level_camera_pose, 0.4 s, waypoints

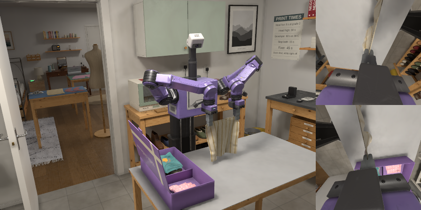R 286 519 1381, 4 100 2, 43 0 -90, 2. L 475 519 1470, 7 100 3, -43 0 90, 2. Base. Camera 786, -1 27 96, 100 5 0
R572630595504600502543500410002 L619630617507600503457500590002 B500500500

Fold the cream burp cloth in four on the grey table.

R571630595503600502543500410000 L619630618507600503457500590000
